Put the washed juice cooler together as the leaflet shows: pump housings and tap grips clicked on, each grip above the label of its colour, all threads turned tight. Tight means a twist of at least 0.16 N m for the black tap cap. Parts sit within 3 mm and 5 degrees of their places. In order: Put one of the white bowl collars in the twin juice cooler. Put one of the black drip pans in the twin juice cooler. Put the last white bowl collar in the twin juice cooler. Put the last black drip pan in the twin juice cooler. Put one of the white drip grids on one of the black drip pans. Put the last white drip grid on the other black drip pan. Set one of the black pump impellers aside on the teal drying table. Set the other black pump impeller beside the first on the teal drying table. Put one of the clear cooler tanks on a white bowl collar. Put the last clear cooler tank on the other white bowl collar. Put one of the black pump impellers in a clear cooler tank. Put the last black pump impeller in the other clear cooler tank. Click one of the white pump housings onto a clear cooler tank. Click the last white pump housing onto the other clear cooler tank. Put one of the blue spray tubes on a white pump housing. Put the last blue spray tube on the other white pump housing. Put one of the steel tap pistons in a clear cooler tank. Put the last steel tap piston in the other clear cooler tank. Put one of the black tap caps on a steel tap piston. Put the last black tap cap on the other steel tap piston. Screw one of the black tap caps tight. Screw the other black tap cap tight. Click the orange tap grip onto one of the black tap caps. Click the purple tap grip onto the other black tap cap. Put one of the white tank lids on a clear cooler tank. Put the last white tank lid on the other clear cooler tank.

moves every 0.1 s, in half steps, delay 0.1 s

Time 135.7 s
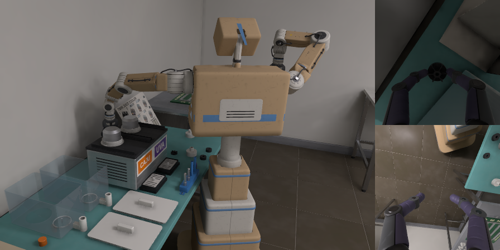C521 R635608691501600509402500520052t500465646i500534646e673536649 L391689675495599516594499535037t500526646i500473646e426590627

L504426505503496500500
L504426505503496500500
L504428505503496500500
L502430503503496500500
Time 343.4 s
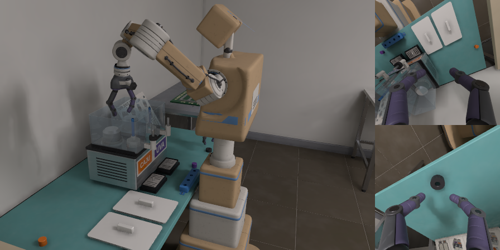C521 R542696685483597520424500435050t500467646i500533647e570591717 L442595531493600506430500429048t500533646i500468646e477521482

hold
R505500496
R506504495
hold
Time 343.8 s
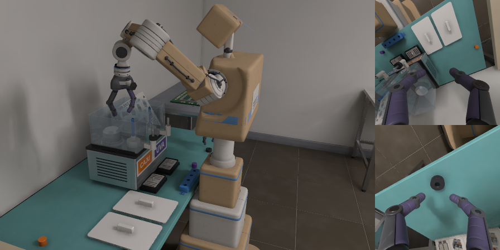C521 R542696685483597520424500435050t500467646i500533647e570591717 L442595531493600506430500429048t500533646i500468646e477521481

hold
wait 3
R503498500
hold
hold
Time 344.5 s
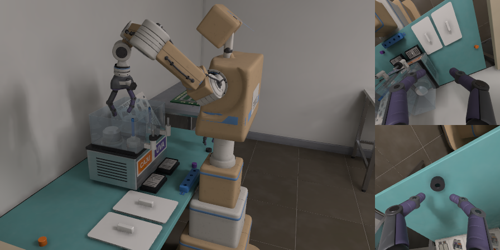C521 R543697685483597520424500435050t500467646i500533647e570591716 L442595531493600506430500429048t500533646i500468646e477522481

hold
R502516499
R502532499
R502540499
R502538499
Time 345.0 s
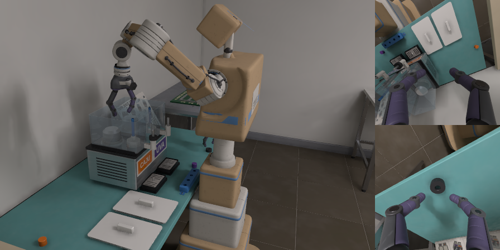C521 R543700685483597520424500435050t500467646i500533647e569594716 L442595531493600506430500429048t500533646i500468646e477522481

R503534500
R502528499
R502516499
R502504499
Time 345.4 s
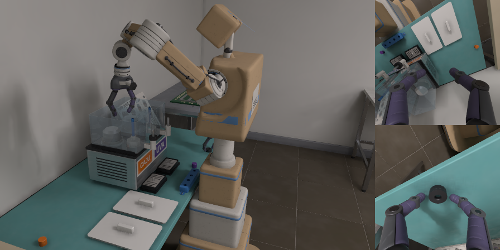C521 R543708685483597520424500435050t500467646i500533647e567599713 L442595531493600506430500429048t500533646i500468646e477522481

hold
hold
Rt500505500i500495500
hold
Rt500505500i500495500
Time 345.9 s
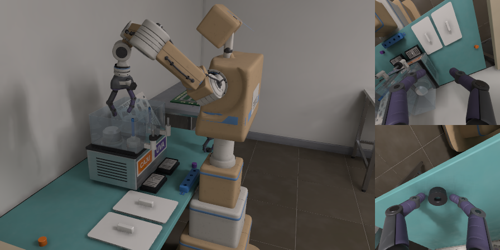C521 R543709685483597520424500435049t500467646i500532647e566599713 L442595531493600506430500429048t500533646i500468646e477522481

Rt500505500i500494500
Rt500505500i500494500
Rt500505500i500494500
Rt500505498i500491497
Rt500511496i500482494
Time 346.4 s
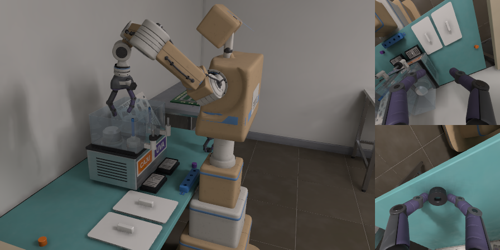C521 R543709685483597520424500435037t500474646i500527647e566599713 L442595531493600506430500429048t500533646i500468646e477521481

Rt500517494i500475490
Ri500476491
Ri500476491
hold
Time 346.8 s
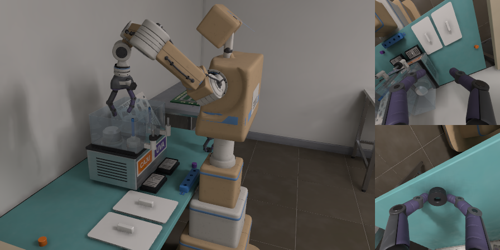C521 R543709685483597520424500435035t500474646i500525646e566599713 L442595531493600506430500429048t500533646i500468646e477522481

R502498499
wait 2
R502476499
R500454497
R493434498500498500500
R485422494500496500500e504456518
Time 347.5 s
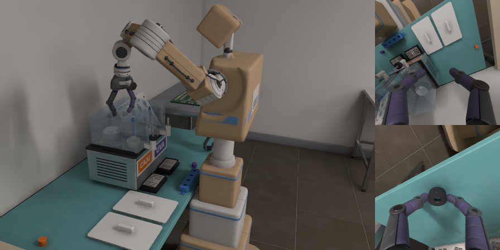C521 R542705684483597520424500435035t500474646i500525646e568597714 L442595531493600506430500429048t500533646i500468646e477521481

R466416486499494498500
R445420480499492498500
R431430478502490499500
R423438477502490499500
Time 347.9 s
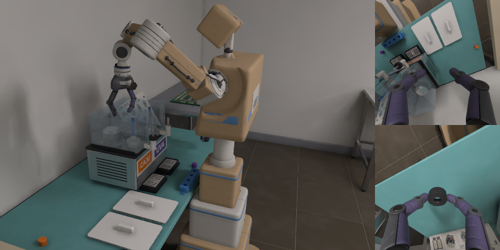C521 R535688681482597517427499431034t500474646i500525646e564589717 L442595531493600506430499429048t500533646i500468646e477522482

R414442476503490500500e370476471
R415444470503488498500e366454463
R420442467503486498500e378434459
R425436463502486499500e399422453
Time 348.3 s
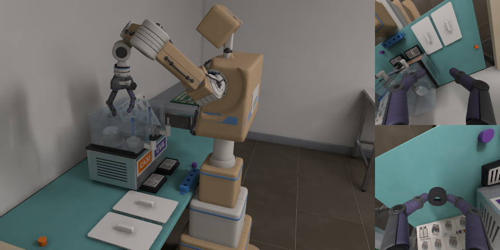C521 R518675676480597516434498425034t500474646i500525646e539584712 L442595531493600506430499429048t500533646i500468646e477522481

R434430458502486499500e410410451
R444426455502486499500e428406445
R451420452500486500500e448412447
R458418447500486500500e462412449
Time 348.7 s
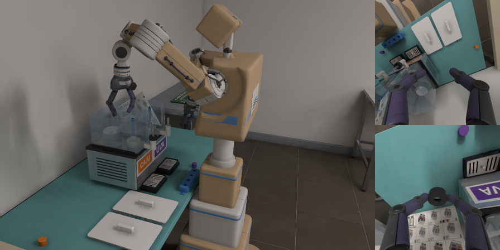C521 R503661667479597515442500419034t500474646i500525646e520566701 L441595531493600506430500429048t500533646i500468646e477521481

R465416443500486500500e472408448
R468416441500486500500e482414448
R470420440499486498500
R470420437499488498500
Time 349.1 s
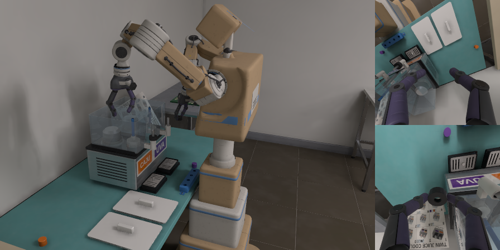C521 R494644655477597513451500413034t500474646i500525646e513547690 L441595531493600506430500429048t500533646i500468646e477521481

R472426433500488500500e496434444
R470432427500488500500e499432434
R468450421497488500500e493456434
R466470422497488500500
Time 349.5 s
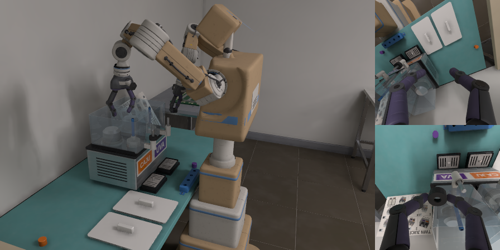C521 R487628641477597511459500409034t500474646i500525646e513532677 L441595531493600506430500429048t500533646i500468646e477521481

R475502443498490501500
R488530472498492501500
R497526490
R502508499
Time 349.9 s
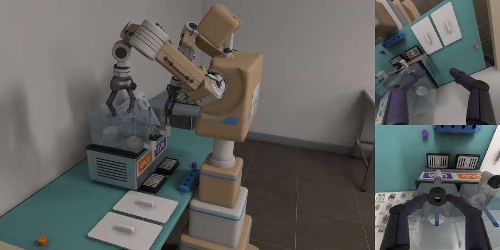C521 R481628628476597508466500406034t500474646i500525646e508532667 L441595530493600506430500429048t500533646i500468646e477521481

hold
hold
hold
hold
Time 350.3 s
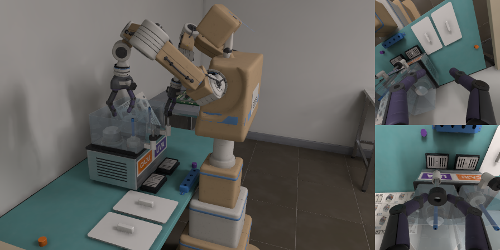C521 R481629628476597508466499406034t500474646i500525646e508533666 L442595530493600506430500429048t500533646i500468646e477521481

R502498503
R504498505
hold
hold
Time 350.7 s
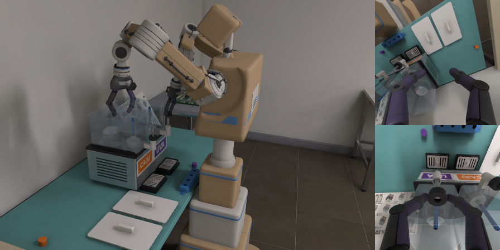C521 R481629628476597508466499406034t500474646i500525646e508533667 L441595530493600506430500429048t500533646i500468646e477521481

hold
R502506503501500502500
R502516503
R504524502501500502500
R504526502
